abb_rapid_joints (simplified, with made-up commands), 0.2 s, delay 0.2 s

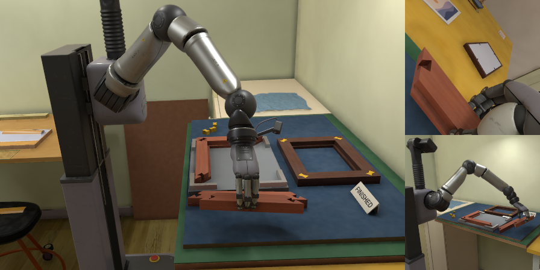R joints 141 15 -40 92 -31 -30 79, 423 -532 81, 0 0 -100, -3 -100 0, 29, tips 15 20 106, 17 62 105, 3 61 105, -10 69 102. Torso joints 758. Base. Camera 338 -1190 493, -1 93 -37, 100 0 -4
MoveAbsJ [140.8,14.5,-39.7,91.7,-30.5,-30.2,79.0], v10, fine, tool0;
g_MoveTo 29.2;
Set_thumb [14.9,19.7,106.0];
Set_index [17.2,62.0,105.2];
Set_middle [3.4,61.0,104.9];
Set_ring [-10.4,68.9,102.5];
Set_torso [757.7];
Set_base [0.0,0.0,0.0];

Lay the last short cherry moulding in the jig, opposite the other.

MoveAbsJ [147.2,-2.2,-34.6,111.3,-29.6,-26.0,86.9], v400, fine, tool0;
g_MoveTo 14.3;
Set_thumb [15.4,38.2,101.4];
Set_index [16.9,51.8,103.2];
Set_middle [3.8,50.6,101.5];
Set_ring [-10.4,68.7,102.4];
Set_base [0.0,0.1,0.0];
